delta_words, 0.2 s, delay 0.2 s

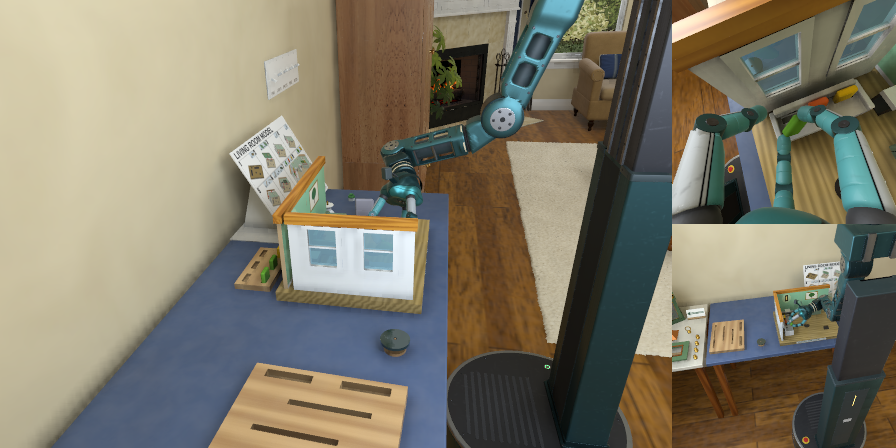R 100 500 922, -30 69 -66, -49 48 73, 41, tips 0 -32 152, 24 14 155, -24 14 155. Base. Camera 631, -2 44 90, 100 5 0

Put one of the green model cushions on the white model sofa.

R left 11 down 8 near 17 tipnear 7 cw 17 tipright 20 close 3t500500500i497499499m501499500
